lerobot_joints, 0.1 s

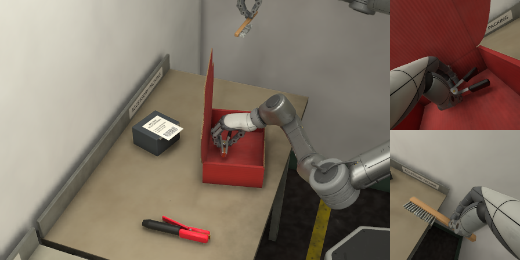R joints 26 68 -4 101 64 -79 36, 644 -533 1057, 0 21 -98, 97 -22 -4, 0, tips 17 41 132, 19 56 133, 6 59 133, -11 57 131. L joints 51 20 -74 89 1 -73 89, 692 -48 844, 27 -7 -96, -96 1 -27, 24, tips 16 -33 134, 26 -75 135, 7 -71 135, -11 -68 132. Torso joints 744. Base. Camera 654 1302 1979, 8 -77 -63, -99 -11 1
{"right_j1.pos": 25.8, "right_j2.pos": 67.8, "right_j3.pos": -3.9, "right_j4.pos": 100.5, "right_j5.pos": 63.7, "right_j6.pos": -79.2, "right_j7.pos": 36.3, "right_grip.pos": 0, "right_thumb_x.pos": 17.2, "right_thumb_y.pos": 41.3, "right_thumb_z.pos": 132.5, "right_index_x.pos": 19.1, "right_index_y.pos": 56.3, "right_index_z.pos": 132.6, "right_middle_x.pos": 5.5, "right_middle_y.pos": 58.7, "right_middle_z.pos": 133.4, "right_ring_x.pos": -10.8, "right_ring_y.pos": 57.3, "right_ring_z.pos": 130.6, "left_j1.pos": 51.3, "left_j2.pos": 19.8, "left_j3.pos": -73.5, "left_j4.pos": 89.4, "left_j5.pos": 1.2, "left_j6.pos": -72.9, "left_j7.pos": 89.1, "left_grip.pos": 23, "left_thumb_x.pos": 15.7, "left_thumb_y.pos": -32.8, "left_thumb_z.pos": 133.6, "left_index_x.pos": 25.7, "left_index_y.pos": -74.8, "left_index_z.pos": 135.0, "left_middle_x.pos": 7.0, "left_middle_y.pos": -70.7, "left_middle_z.pos": 134.9, "left_ring_x.pos": -10.6, "left_ring_y.pos": -68.3, "left_ring_z.pos": 131.5, "t1.pos": 744.1, "forward.pos": 0.0, "left.pos": 0.0, "turn_left.pos": 0.0}

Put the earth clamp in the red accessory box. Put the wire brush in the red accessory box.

{"right_j1.pos": 25.7, "right_j2.pos": 67.8, "right_j3.pos": -3.9, "right_j4.pos": 100.5, "right_j5.pos": 63.8, "right_j6.pos": -79.1, "right_j7.pos": 36.2, "right_grip.pos": 0, "right_thumb_x.pos": 21.2, "right_thumb_y.pos": 77.3, "right_thumb_z.pos": 112.5, "right_index_x.pos": 21.1, "right_index_y.pos": 39.6, "right_index_z.pos": 124.9, "right_middle_x.pos": 5.5, "right_middle_y.pos": 49.9, "right_middle_z.pos": 129.3, "right_ring_x.pos": -10.8, "right_ring_y.pos": 52.2, "right_ring_z.pos": 128.5, "left_j1.pos": 50.4, "left_j2.pos": 19.2, "left_j3.pos": -74.2, "left_j4.pos": 86.6, "left_j5.pos": -0.2, "left_j6.pos": -70.3, "left_j7.pos": 90.0, "left_grip.pos": 9, "left_thumb_x.pos": 14.2, "left_thumb_y.pos": -55.3, "left_thumb_z.pos": 125.0, "left_index_x.pos": 24.2, "left_index_y.pos": -62.3, "left_index_z.pos": 131.5, "left_middle_x.pos": 6.5, "left_middle_y.pos": -61.7, "left_middle_z.pos": 131.4, "left_ring_x.pos": -10.6, "left_ring_y.pos": -66.3, "left_ring_z.pos": 131.0, "t1.pos": 744.6, "forward.pos": 0.1, "left.pos": 0.2, "turn_left.pos": 0.0}
